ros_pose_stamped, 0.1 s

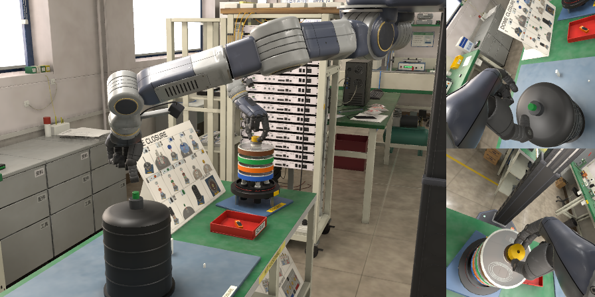R 481 -140 245, 0 -1 -100, -98 21 0, 23, tips 13 28 124, 24 67 125, 6 66 125, -10 40 62, -20 39 55. L 510 509 278, 0 0 -100, -64 77 0, 30, tips 16 -16 107, 16 -78 107, 7 -44 74, -10 -40 66, -21 -39 59. Base. Camera -111 1341 611, 42 -87 -25, -90 -44 0
right_pose: {position: {x: 0.4807, y: -0.1398, z: 0.2452}, orientation: {x: 0.630, y: -0.776, z: 0.003, w: 0.001}}
right_gripper: {position: 0.0234}
right_thumb: {thumb_x: 0.0134, thumb_y: 0.0280, thumb_z: 0.1236}
right_index: {index_x: 0.0236, index_y: 0.0672, index_z: 0.1253}
right_middle: {middle_x: 0.0061, middle_y: 0.0656, middle_z: 0.1247}
right_ring: {ring_x: -0.0095, ring_y: 0.0403, ring_z: 0.0616}
right_little: {little_x: -0.0205, little_y: 0.0394, little_z: 0.0552}
left_pose: {position: {x: 0.5103, y: 0.5094, z: 0.2778}, orientation: {x: 0.339, y: -0.941, z: -0.001, w: 0.000}}
left_gripper: {position: 0.0299}
left_thumb: {thumb_x: 0.0160, thumb_y: -0.0159, thumb_z: 0.1070}
left_index: {index_x: 0.0161, index_y: -0.0777, index_z: 0.1075}
left_middle: {middle_x: 0.0065, middle_y: -0.0438, middle_z: 0.0743}
left_ring: {ring_x: -0.0096, ring_y: -0.0403, ring_z: 0.0657}
left_little: {little_x: -0.0212, little_y: -0.0390, little_z: 0.0592}
base: {forward: 0.0000, left: 0.0000, turn_left: 0.000}

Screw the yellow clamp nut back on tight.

right_pose: {position: {x: 0.4801, y: -0.1408, z: 0.2452}, orientation: {x: 0.436, y: -0.900, z: 0.002, w: 0.001}}
right_gripper: {position: 0.0081}
right_thumb: {thumb_x: 0.0174, thumb_y: 0.0416, thumb_z: 0.1201}
right_index: {index_x: 0.0226, index_y: 0.0609, index_z: 0.1233}
right_middle: {middle_x: 0.0061, middle_y: 0.0612, middle_z: 0.1227}
right_ring: {ring_x: -0.0096, ring_y: 0.0403, ring_z: 0.0599}
right_little: {little_x: -0.0205, little_y: 0.0393, little_z: 0.0532}
left_pose: {position: {x: 0.5101, y: 0.5089, z: 0.2782}, orientation: {x: 0.339, y: -0.941, z: -0.002, w: 0.000}}
left_thumb: {thumb_x: 0.0151, thumb_y: -0.0160, thumb_z: 0.1070}
left_index: {index_x: 0.0161, index_y: -0.0774, index_z: 0.1077}
left_middle: {middle_x: 0.0066, middle_y: -0.0438, middle_z: 0.0744}
left_ring: {ring_x: -0.0097, ring_y: -0.0402, ring_z: 0.0650}
left_little: {little_x: -0.0216, little_y: -0.0389, little_z: 0.0586}
base: {forward: 0.0000, left: -0.0001, turn_left: 0.000}
